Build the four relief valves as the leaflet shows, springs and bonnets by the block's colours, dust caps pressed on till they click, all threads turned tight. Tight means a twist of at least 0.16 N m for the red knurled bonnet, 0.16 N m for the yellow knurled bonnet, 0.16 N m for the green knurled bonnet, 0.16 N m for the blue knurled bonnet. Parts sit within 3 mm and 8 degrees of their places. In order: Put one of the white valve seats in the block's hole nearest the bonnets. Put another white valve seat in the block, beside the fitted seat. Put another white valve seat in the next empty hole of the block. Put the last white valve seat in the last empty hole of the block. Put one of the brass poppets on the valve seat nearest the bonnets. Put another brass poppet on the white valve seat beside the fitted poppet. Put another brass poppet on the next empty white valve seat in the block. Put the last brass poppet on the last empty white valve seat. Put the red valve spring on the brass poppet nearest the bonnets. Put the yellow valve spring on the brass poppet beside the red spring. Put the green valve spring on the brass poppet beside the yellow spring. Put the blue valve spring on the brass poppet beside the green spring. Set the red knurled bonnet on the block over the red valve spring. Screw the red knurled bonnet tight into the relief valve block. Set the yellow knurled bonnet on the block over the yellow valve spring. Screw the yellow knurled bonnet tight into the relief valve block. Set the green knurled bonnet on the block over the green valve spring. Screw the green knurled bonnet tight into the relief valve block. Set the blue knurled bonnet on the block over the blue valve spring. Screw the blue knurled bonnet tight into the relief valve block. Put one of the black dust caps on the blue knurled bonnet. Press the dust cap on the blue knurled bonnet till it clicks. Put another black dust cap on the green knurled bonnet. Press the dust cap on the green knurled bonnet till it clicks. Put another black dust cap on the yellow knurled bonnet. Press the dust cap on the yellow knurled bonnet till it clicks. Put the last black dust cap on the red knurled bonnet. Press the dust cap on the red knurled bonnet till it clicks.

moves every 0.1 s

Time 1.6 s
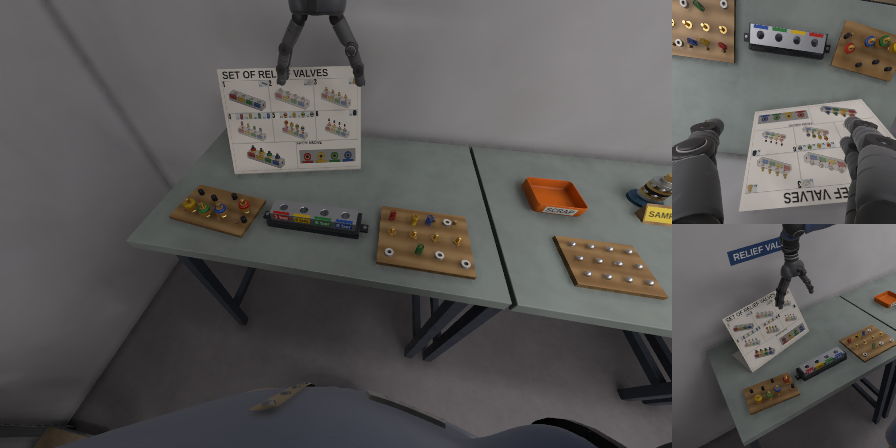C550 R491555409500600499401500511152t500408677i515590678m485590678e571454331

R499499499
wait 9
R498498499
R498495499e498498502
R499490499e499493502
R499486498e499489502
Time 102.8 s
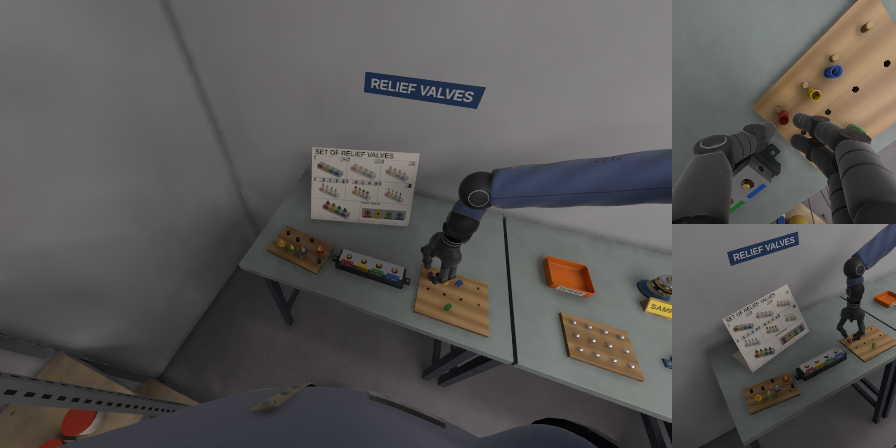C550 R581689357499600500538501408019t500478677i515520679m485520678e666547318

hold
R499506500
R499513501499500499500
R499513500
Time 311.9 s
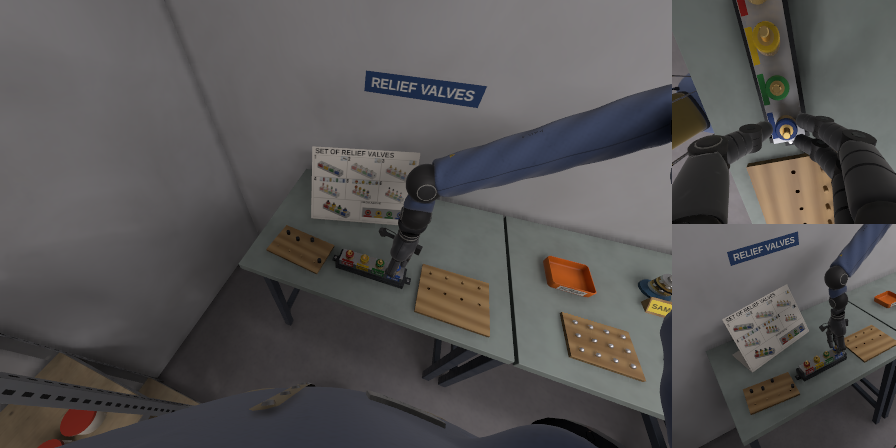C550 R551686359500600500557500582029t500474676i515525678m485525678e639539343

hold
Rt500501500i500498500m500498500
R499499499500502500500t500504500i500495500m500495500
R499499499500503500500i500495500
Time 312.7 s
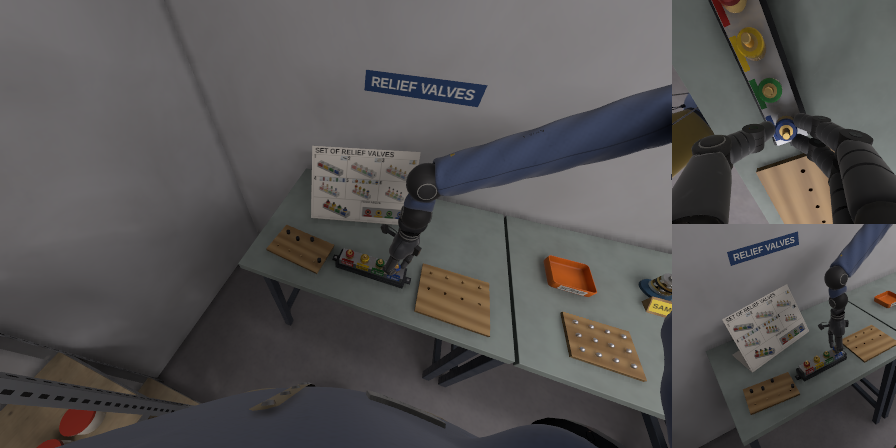C550 R550685359499600500575500566022t500477676i515522678m485522679e640539342

R499498500500545500500t500509497i500492498m500492497e505510497
R499499499500548500500
R499499499500548500500t500509497i500493498m500493498
R499498499500549500500i500493498e506511496
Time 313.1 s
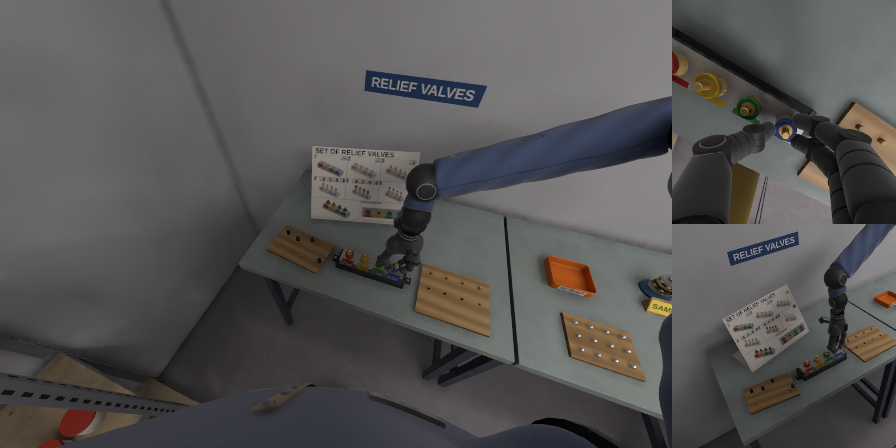C550 R550685359500600500600500503019t500478676i515520678m485520678e642544341

R499499499500549500500
R499499499500549500500
R499498499500549500500
R500499499500548500500
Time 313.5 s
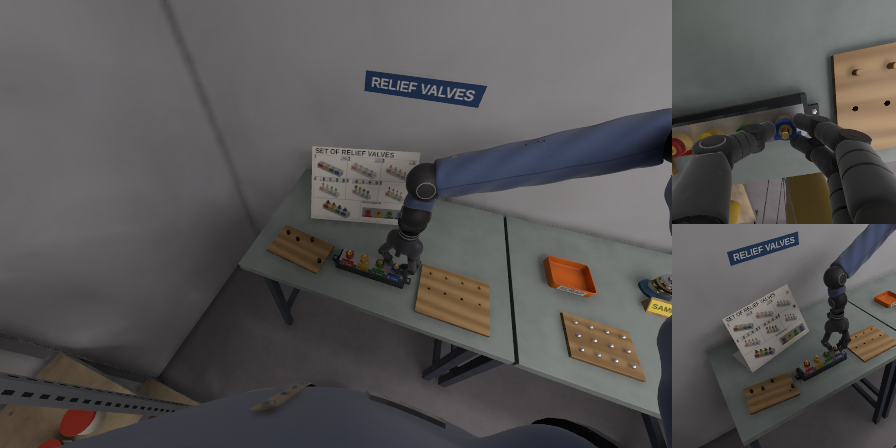C550 R551685359500600500577500436019t500478676i515520678m485519678e644549340

R500499499500548500500e505507497
R500498499500548500500
R500499499500549500500e505508496
R500499498500549500500
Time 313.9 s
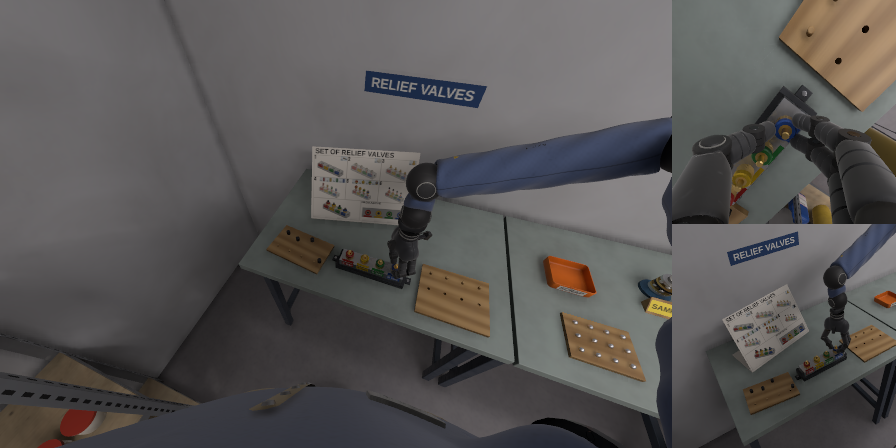C550 R551686360500600500516500401019t500478676i515519678m485519678e645552339

R500498498500549500500
R500499498500549500500e505508496
R500499498500549500500
R499498498500549500500
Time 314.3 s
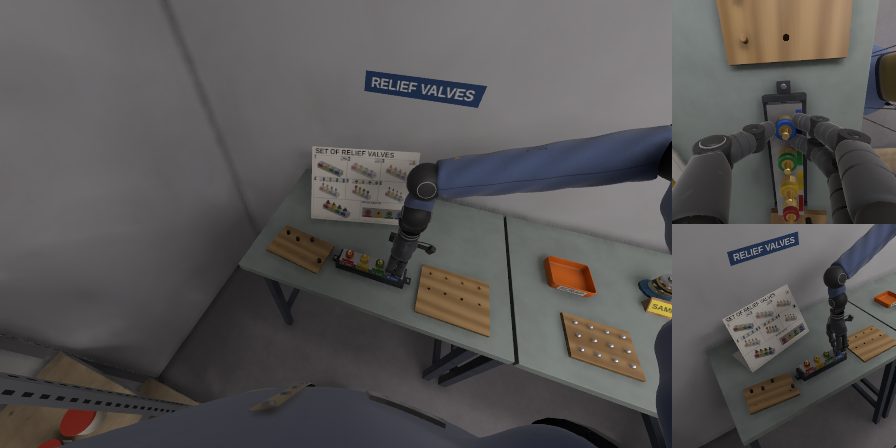C550 R551686360500600500446500416019t500478676i515519678m485519678e647556337

R499499498500548501500e505508495
R500499498500548501500
R499498498500542500500
R499499498500535500500
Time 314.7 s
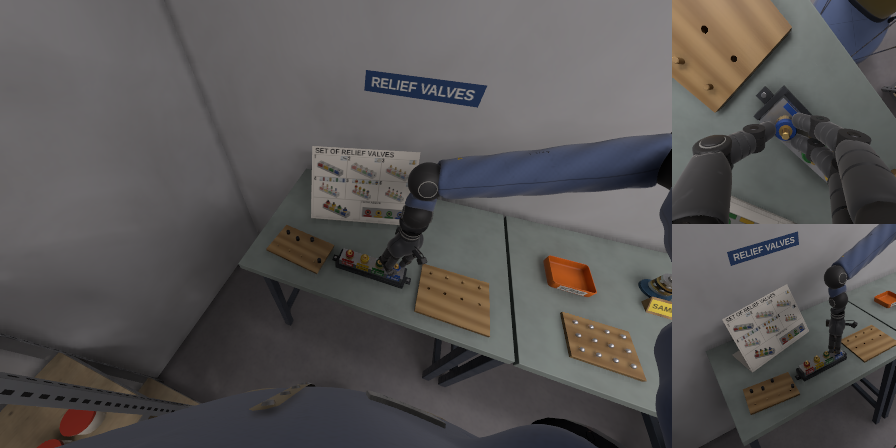C550 R551685359500600500405500468019t500478676i515520678m485520678e648559336

R499499498500521500500
R499498499500508500500
hold
hold
R499497499t500506498i500496499m500496499
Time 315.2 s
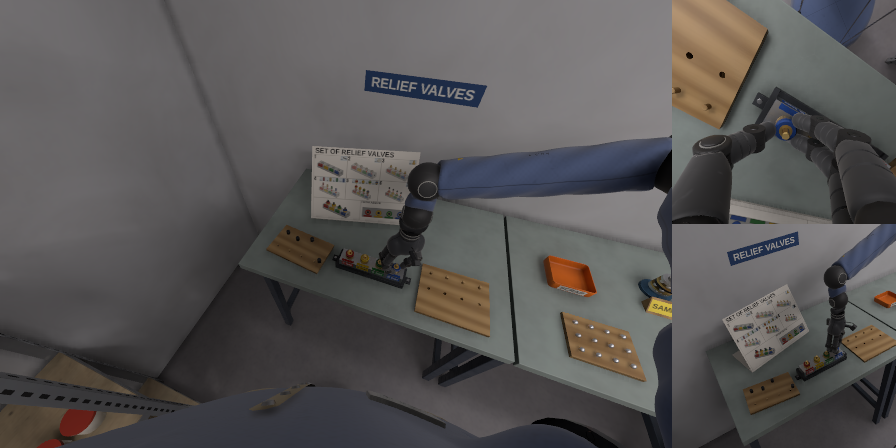C550 R551685359500600500401500487019t500478676i515520678m485520678e648560336

R499495499500497500500t500501500i500499500m500499500
R499495499500488500500t500499500i500501500m500501500
R499495499500478500500t500497500i500502500m500502500e500492500
R498498499500466500500t500496500i500503500m500503500e499493501
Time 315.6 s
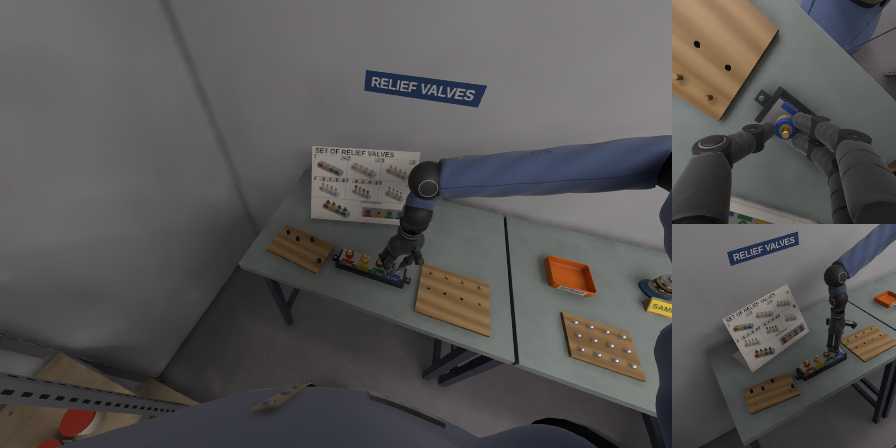C550 R551684359500600500404500471022t500477676i515521678m485522679e648558336

R498500500500456499500t500498500i500503500
R498502499500452499500t500499500m500503500e499495502
R498500500500452500500m500502499
R498499500500452500500e499492501
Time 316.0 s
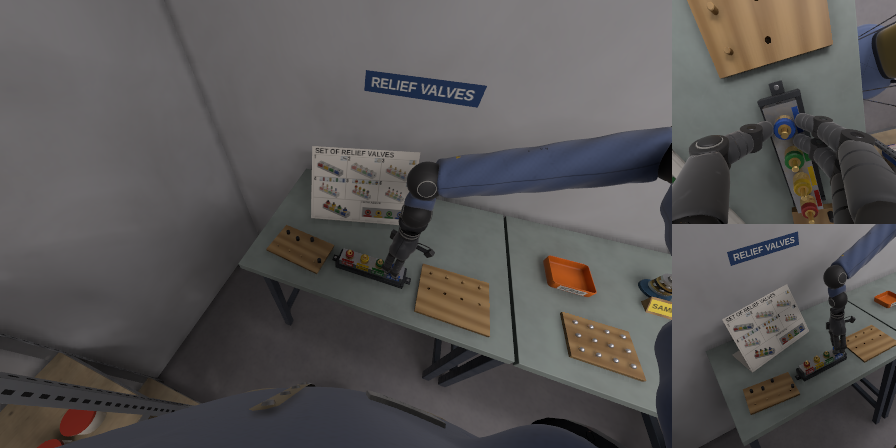C550 R551685360500600500444500417027t500474677i515524678m485525679e647556337

R499499499500452499500i500501500
R498499499501452500500
R498500499500452500500e500493501
R499499499500451499500
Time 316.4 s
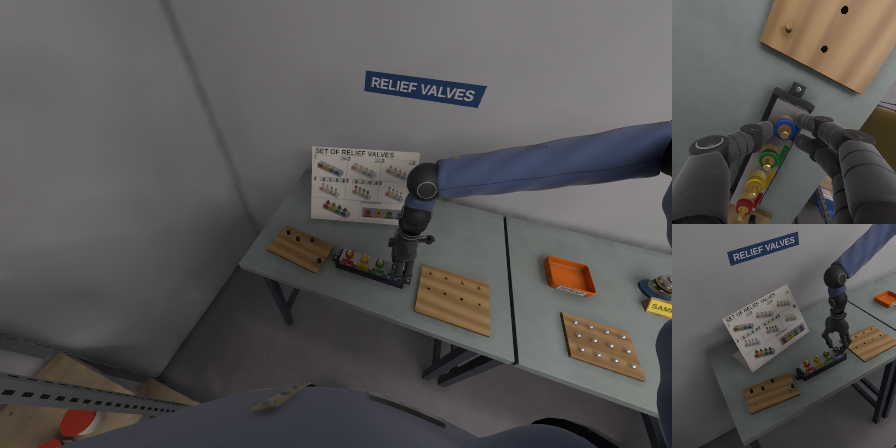C550 R551686360500600500512500401028t500474677i515525679m485525678e646552338

R498496499500451499500
R498496498500452500500
R498496498500452500500e500488500
R499497499500452500500e497487502
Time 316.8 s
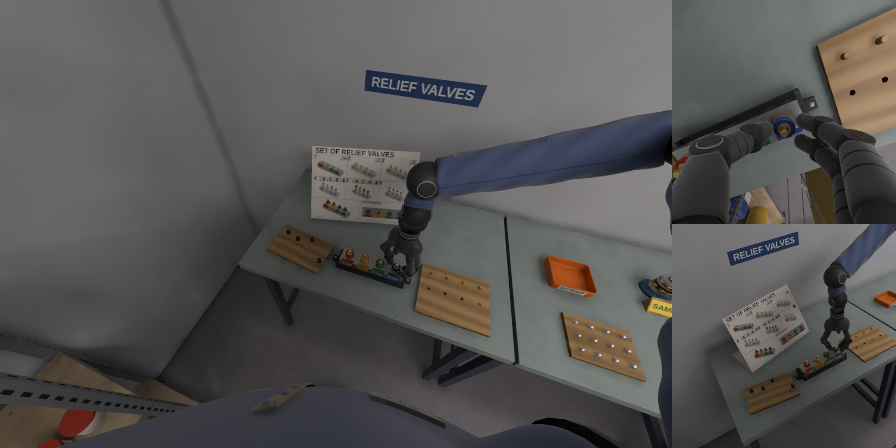C550 R551684359500600500574500433028t500474677i515525679m485525678e644547340

R498497499500452500500
R498498499501452500500
R499501498500452499500e497493502
R499499499500451499500
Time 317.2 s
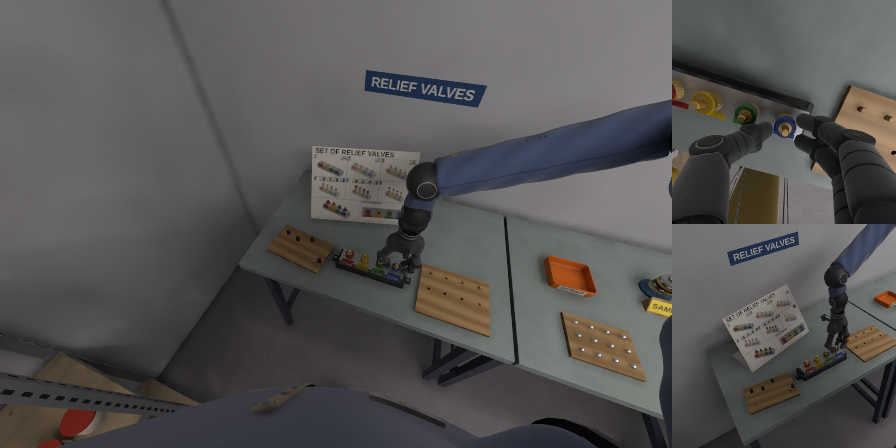C550 R551684359500600500600500498028t500474677i515525679m485525678e642543341

R498500499500452500500e497489502
R499500498500452500500
R499500498500454500500
R500501498500460500500
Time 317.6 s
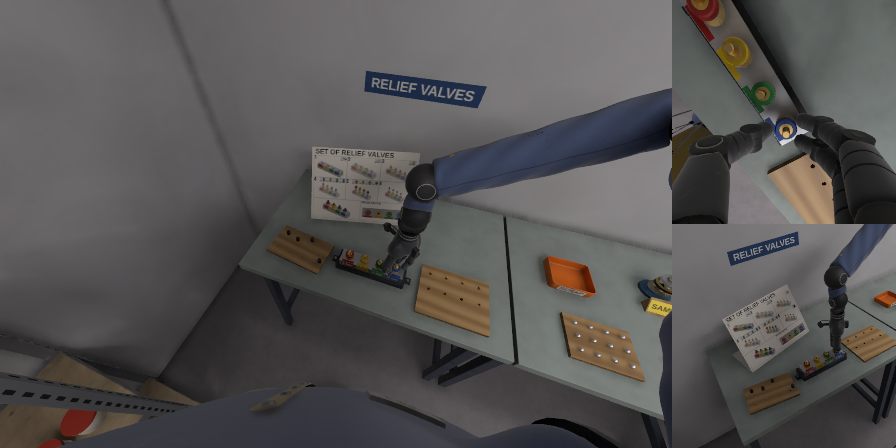C550 R551685359500600500577500563028t500474677i515525679m485525678e640540343

R499499499500470500500
R499499499500484500500
hold
hold
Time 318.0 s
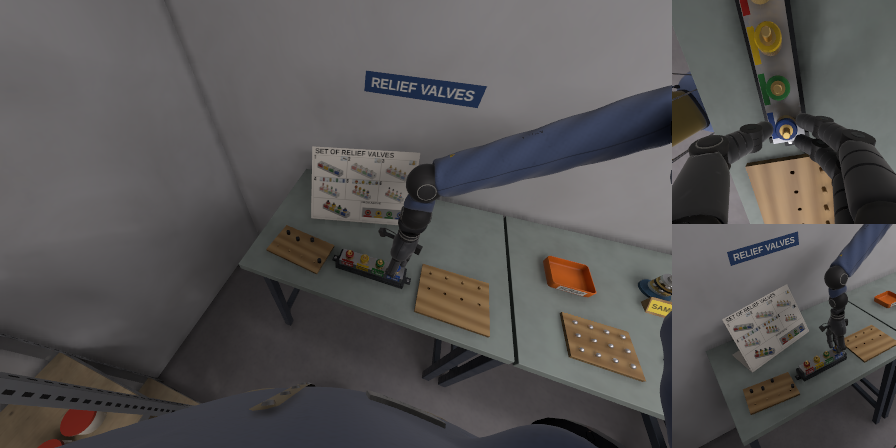C550 R551686359499600500556501583028t500474677i515525679m485525678e639539343

Rt500501500i500497499m500499500
R499499499500502500500t500505500i500494499m500496500
R499499499500503500500i500494500
R499499499500506499500t500505500i500500501m500496500
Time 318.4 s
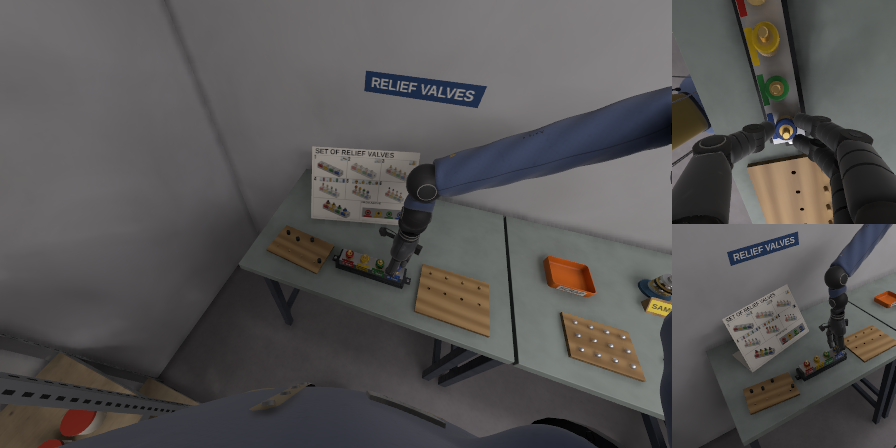C550 R551686359499600500559501581022t500477677i515522679m485522678e639539342

R499499499500516499500t500499500i500501500m500495500e500502500
R499499499500528500500t500501499i500498499m500500501
R499499500501539500500t500505498i500494498m500498499
R498499500501546500500t500509497i500491498m500496498e507511496
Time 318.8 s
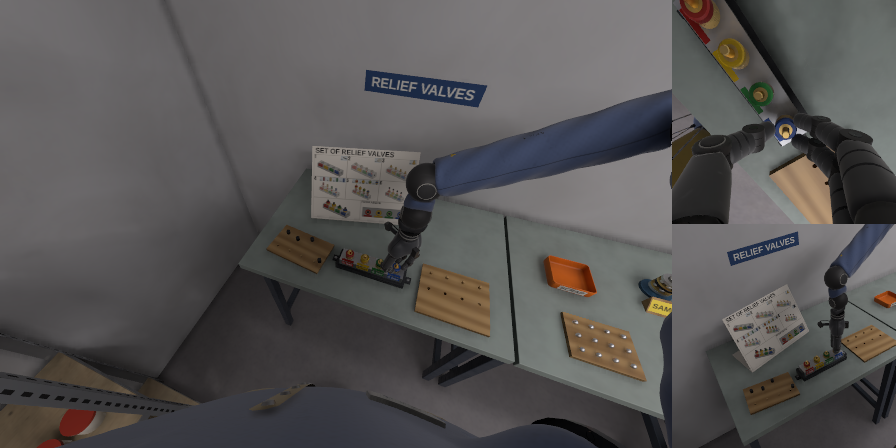C550 R551685359500600500589500546021t500478676i515521678m485521678e640541342

R498499500500548500500t500512496i500491497m500493497
R499498500500548500500
R499499500500549501500t500510497e507511495
R500499499500549501500
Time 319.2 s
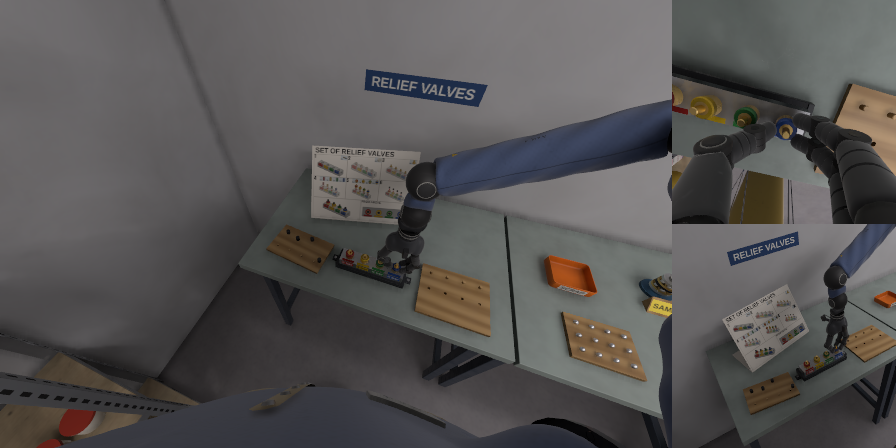C550 R550685359499600500597501476019t500479676i515520678m485520677e642545341

R500499499500549500500
R500499499500549500500e505510496
R500499499500549500500
R500499499500549500500
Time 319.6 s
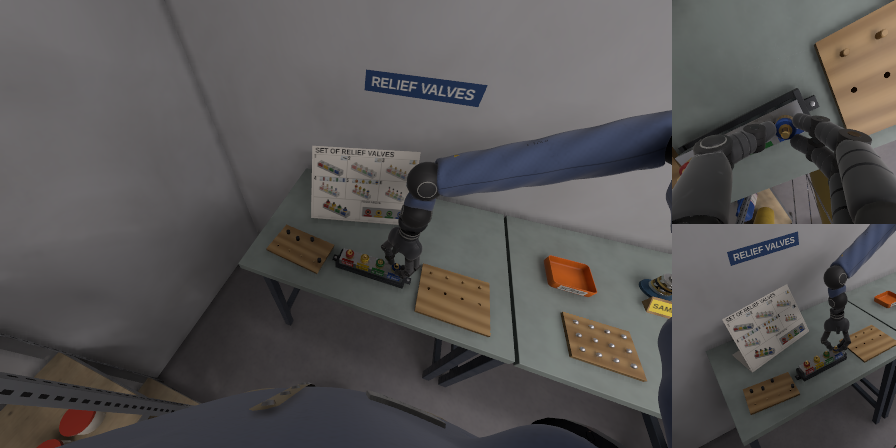C550 R551685360499600500557500418019t500478677i515520678m485520677e645549339

R500499499500548500500e505510496
R500499499500548500500
R500499498499549500500e503507497
R500499498499549500500
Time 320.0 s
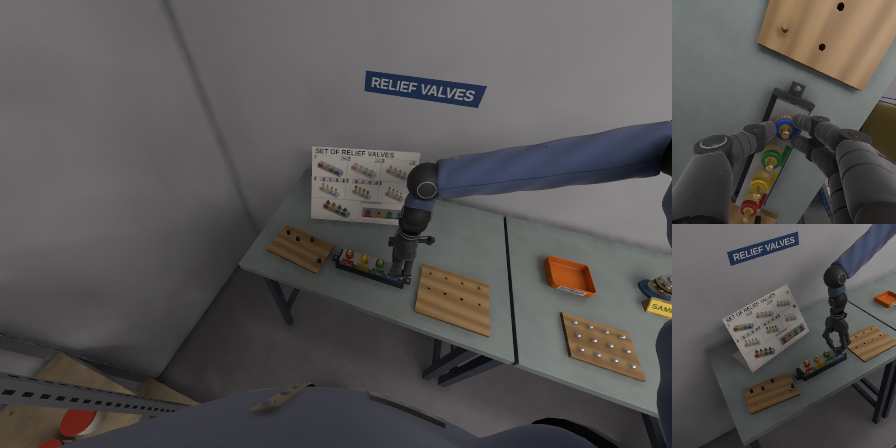C550 R551686360500600500489500401019t500478677i515520678m485520677e646553338

R500499498500549500500
R500499498500548500500
R500499498500548500500e504510496
R500499498500549500500
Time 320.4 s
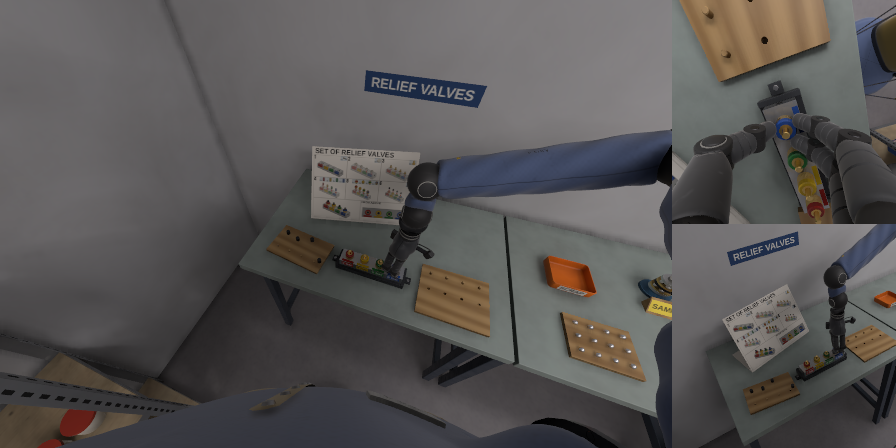C550 R551685360500600500426500433019t500479677i515520678m485520677e647557337

R499499498500548500500e505508496
R499499498500543500500
R499499498500535500500
R499499498500521500500
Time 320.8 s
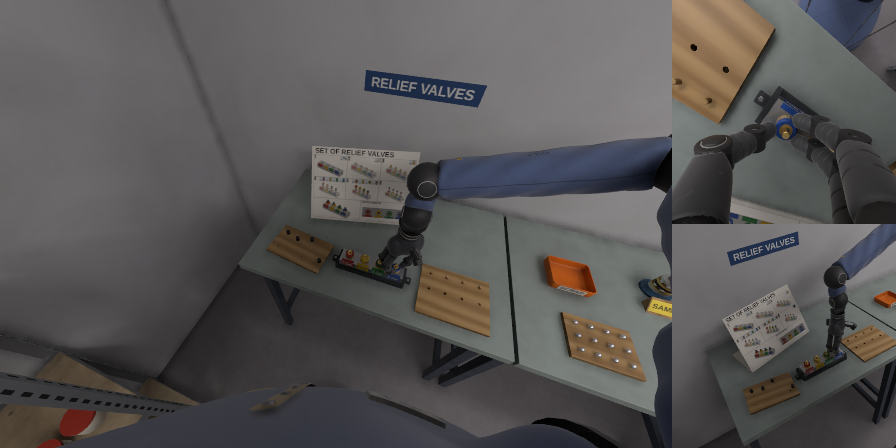C550 R551685359500600500401500484019t500479677i515520678m485520677e648560336

R499499498500509500500
Rt500507497i500495498m500497499
Rt500508497i500494498
Rt500507497
R498497498500499500500t500503499i500497499m500498499
R498495499500498500500t500499500i500501500m500500499e502495499
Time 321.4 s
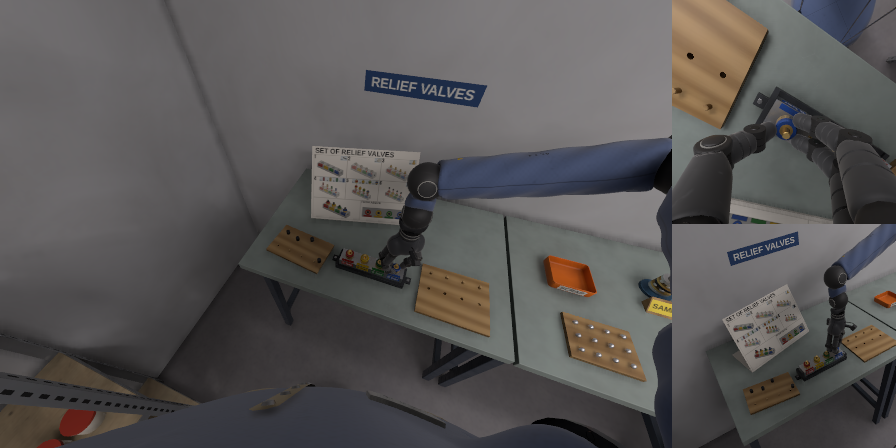C550 R551685359500600500401500487019t500479676i515521678m485521678e648560335

R498495499500490500500t500498500i500502500m500502500e502495499
R498496499500480500500t500497500i500503500m500503500e502495499
R499499500500468500500t500497500i500503500e500494500
R499499501500458500500m500501500
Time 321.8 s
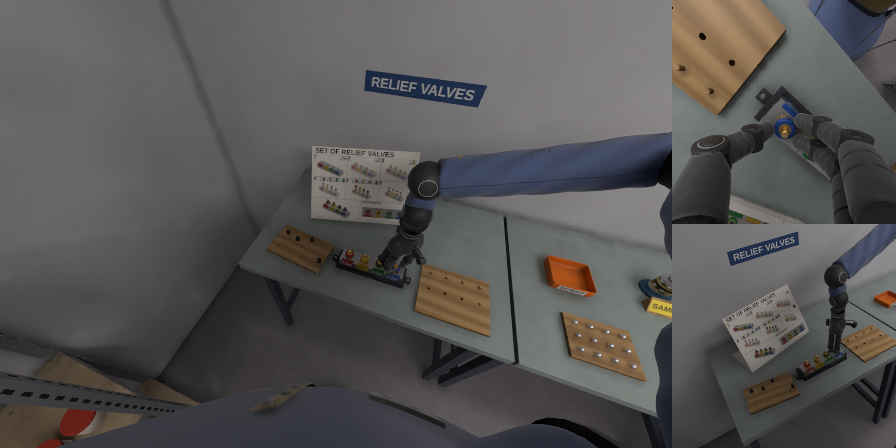C550 R551684360500600500408500460025t500476676i515523678m485523677e648558336

R499501500500453499500t500498500m500501500
R498501499500451499500m500501501
R498500499500451500500e498494501
R498499499500452500500
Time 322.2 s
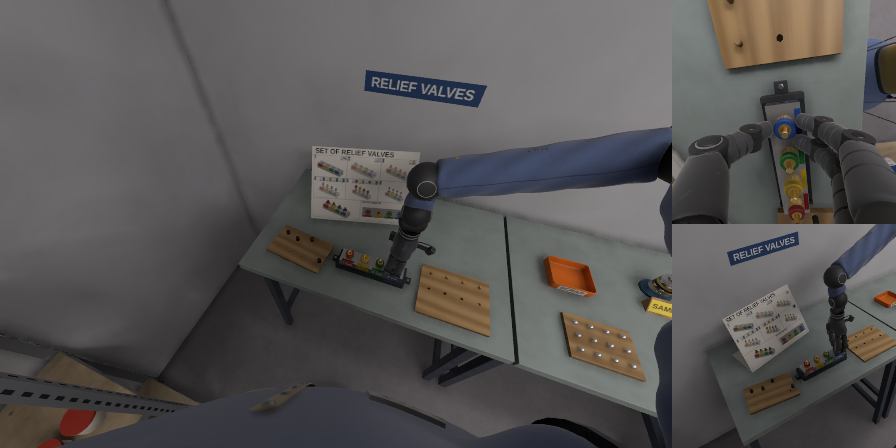C550 R551685359500600500456500410028t500474676i515524678m485524678e647555337

R498499499500452500500
R498499499500452499500e498492503
R498498499501451499500
R498497499500450500500e498489502
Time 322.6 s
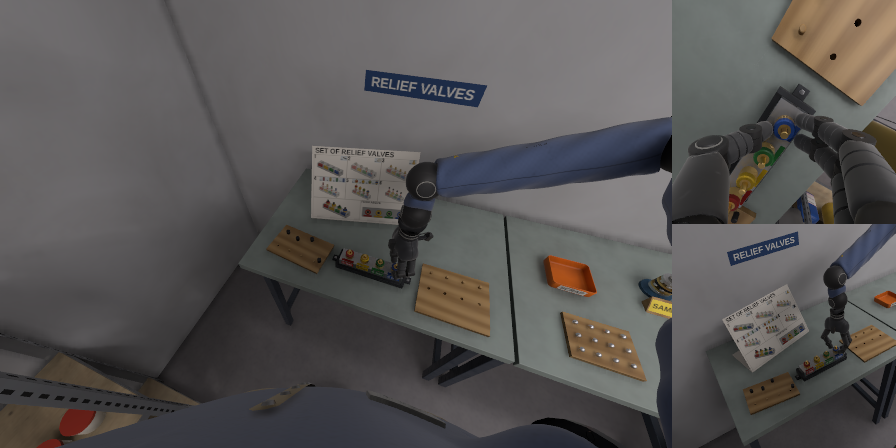C550 R551685360500600500526500404028t500474676i515524678m485525678e645551339

R498495499500450500500
R499496499500451500500
R499498499500451499500e499492501
R499499499500451499500
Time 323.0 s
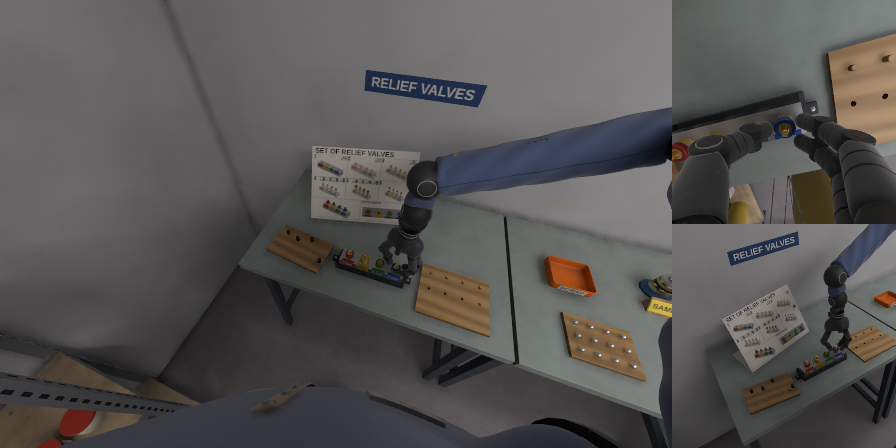C550 R551684360500600500584500446028t500474676i515524678m485525678e644547340

R498499498500451500500e497489502
R498498498500452500500
R499499498500452500500
R499501498500452500500
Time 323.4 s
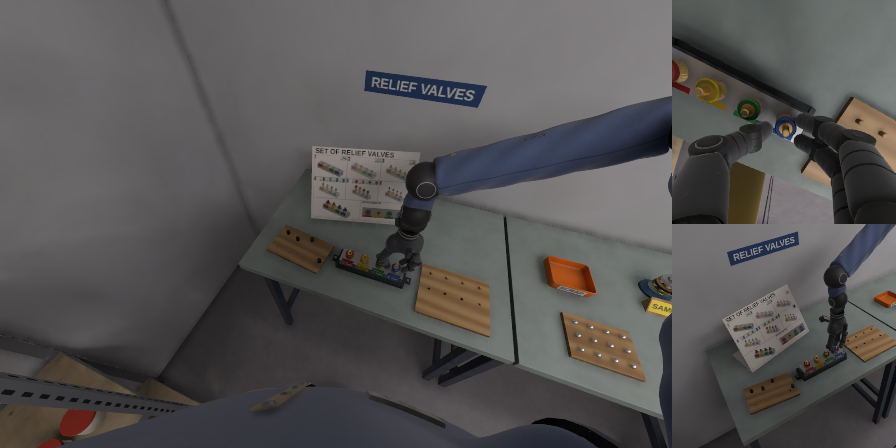C550 R550684359500600500599500515028t500474676i515524678m485525678e642543341

R499500499501452500500e496491502
R499500499501454500500
R499500499500460499500
R499501498500469499500
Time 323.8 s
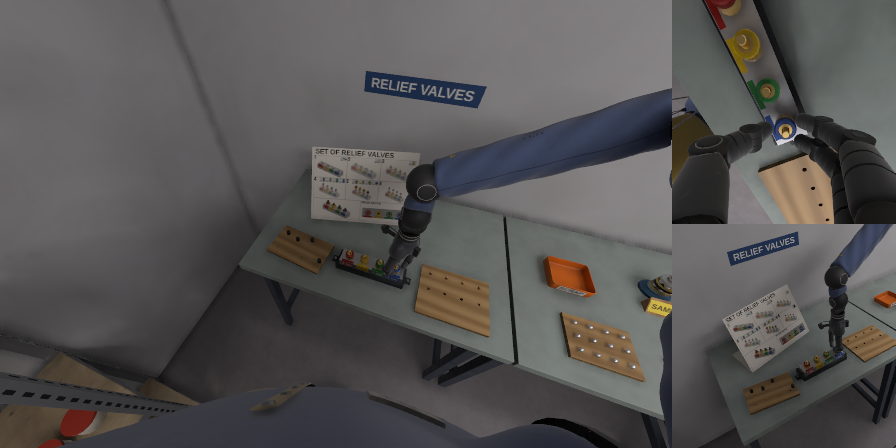C550 R551686359500600500569500573028t500474676i515524678m485525678e639540343

R499499499500483500500
hold
hold
hold
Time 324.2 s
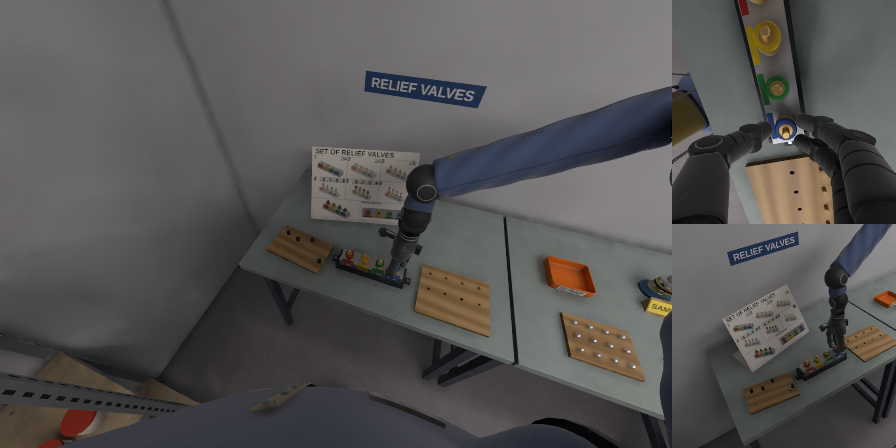C550 R551686359500600500557500582028t500474676i515524678m485525678e639539343

Rt500505500i500495500m500495500
R499499499500501500500
R499499499500503500500t500505500m500494500
R499499499500506500500t500501500i500499500m500499500
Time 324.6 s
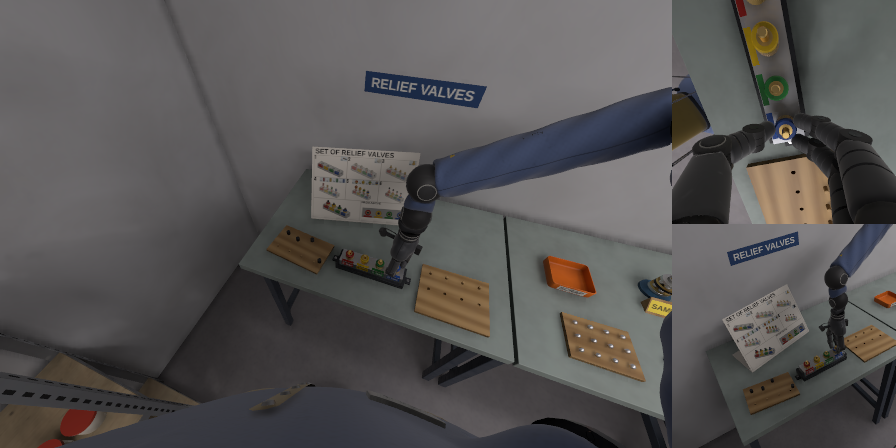C550 R551686359500600500559500580021t500477677i515521678m485521679e640540342

R499499499500516500500t500504499i500497499m500497499
R498499499500528500500t500508497i500494498m500494497e503506498
R498499499500539500500t500510496i500493497m500492497
R498499500500547500500
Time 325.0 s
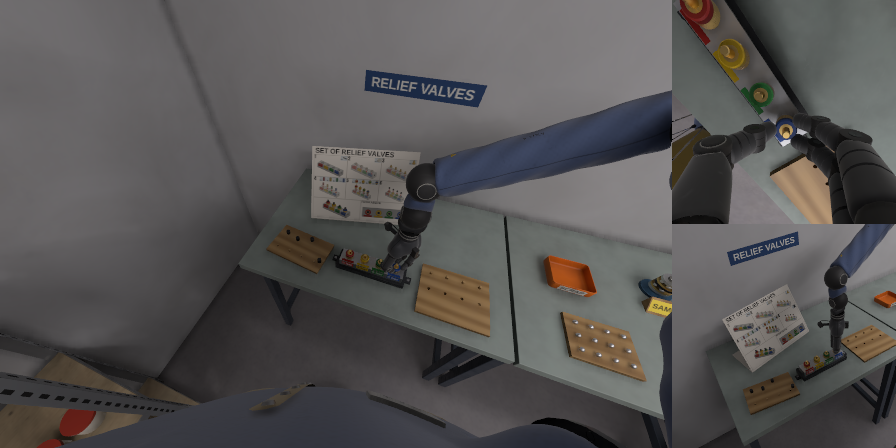C550 R550685359500600500589500546019t500479676i515521678m485520678e640541342

R499499500500550500500t500509497i500492498m500492498e505511497
R499499500500550500500i500492498
R499499500500550500500m500493498
R500499499500550500500
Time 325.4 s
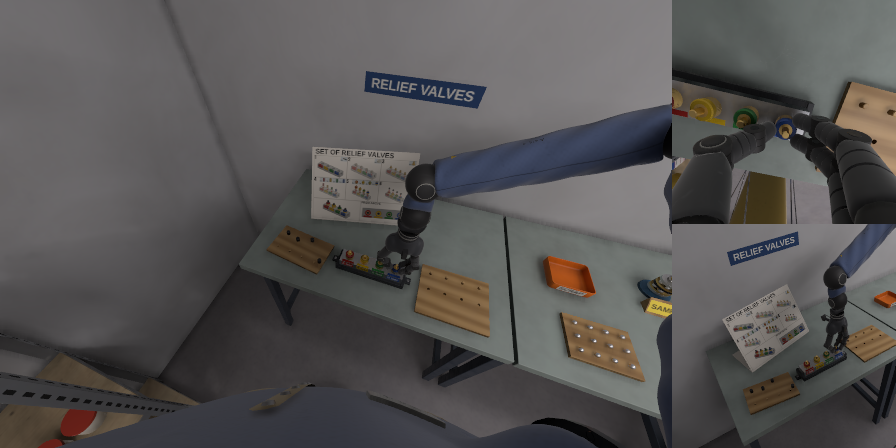C550 R550686359500600500596500474019t500478676i515520678m485519678e643547341

R500499499500550500500e505509496
R500499499500550500500
R499499499500550500500
R500499499500550500500e506510496
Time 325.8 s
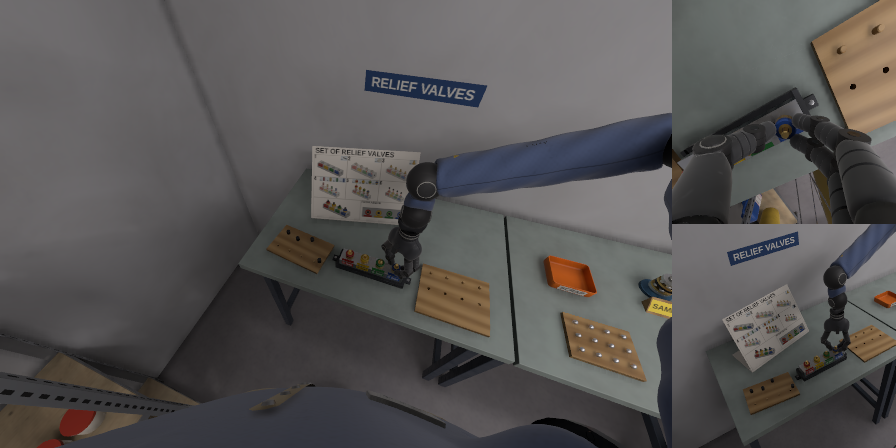C550 R551685360500600500553500415019t500478676i515520678m485519678e645550339

R500499499500550500500
R500499499500550500500
R500499499500550500500e504509496
R500499499500550500500
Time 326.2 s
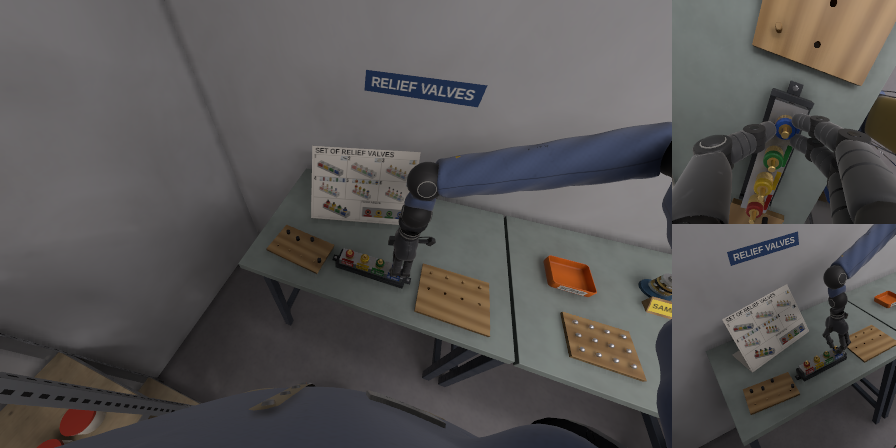C550 R551686360500600500482500402018t500478676i515519678m485519678e646554338

R500499498500549500500
R500500498500548500500e504510496
R500500498500548500500
R499499498500548500500
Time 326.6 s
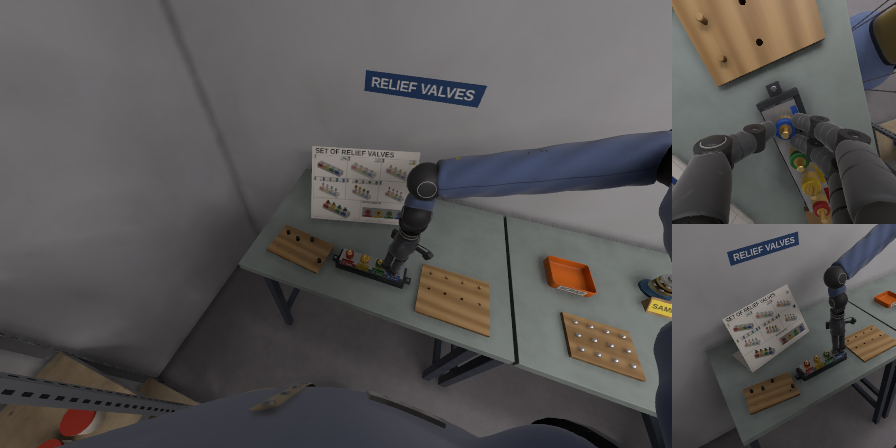C550 R551685360500600500422500437018t500478676i515519678m485519678e647557337

R499499498500545501500e505507495
R500499498500538501500
R499499498500527500500
R499499499499513500500
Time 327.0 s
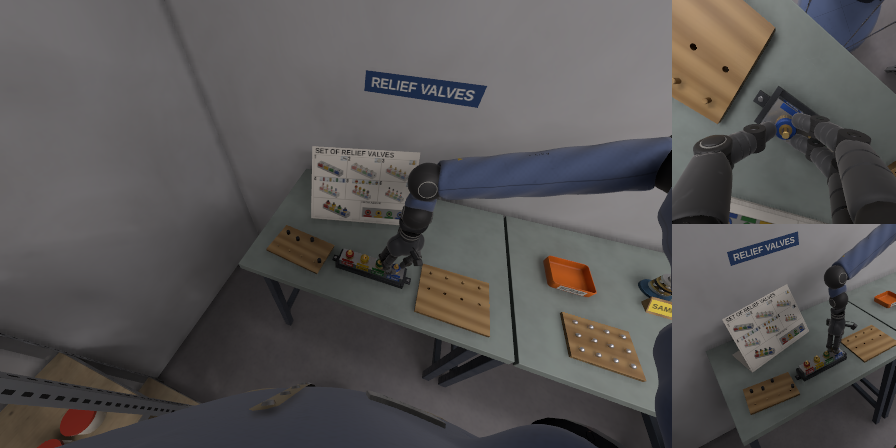C550 R551685359500600500402500481018t500479676i515519678m485519678e648560336

hold
R499499499500500500500
hold
hold
